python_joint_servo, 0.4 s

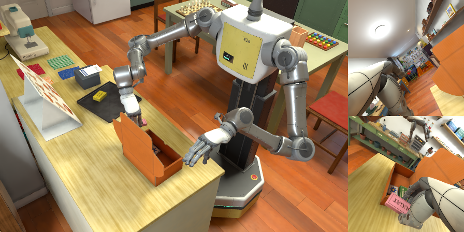R joints 47 47 -44 105 77 -66 -16, 639 -143 118, 0 0 -100, 34 94 0, 31, tips 14 25 134, 26 73 136, 6 73 135, -11 47 60. L joints 20 38 -24 125 -4 -65 48, 666 261 243, 62 0 -79, -79 2 -62, 104, tips 9 10 133, 24 -110 136, 7 -112 135, -11 -113 131. Torso joints 790. Camera 1231 710 1096, -52 -53 -67, -74 68 4
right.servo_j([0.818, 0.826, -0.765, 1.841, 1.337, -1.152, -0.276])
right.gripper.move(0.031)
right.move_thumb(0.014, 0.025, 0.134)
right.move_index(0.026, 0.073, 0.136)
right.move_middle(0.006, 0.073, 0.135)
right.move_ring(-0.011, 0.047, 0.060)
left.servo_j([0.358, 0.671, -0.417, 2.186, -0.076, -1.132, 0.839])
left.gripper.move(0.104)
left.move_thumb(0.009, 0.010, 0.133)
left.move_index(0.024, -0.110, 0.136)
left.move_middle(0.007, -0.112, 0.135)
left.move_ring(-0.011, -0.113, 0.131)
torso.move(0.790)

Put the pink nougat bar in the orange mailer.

right.servo_j([0.961, 0.622, -0.842, 1.686, 1.392, -1.200, -0.406])
right.gripper.move(0.016)
right.move_thumb(0.014, 0.043, 0.130)
right.move_index(0.024, 0.063, 0.133)
right.move_middle(0.006, 0.065, 0.133)
left.servo_j([0.357, 0.672, -0.416, 2.188, -0.075, -1.132, 0.839])
left.move_thumb(0.009, 0.009, 0.133)
left.move_index(0.024, -0.112, 0.135)
left.move_middle(0.006, -0.113, 0.136)
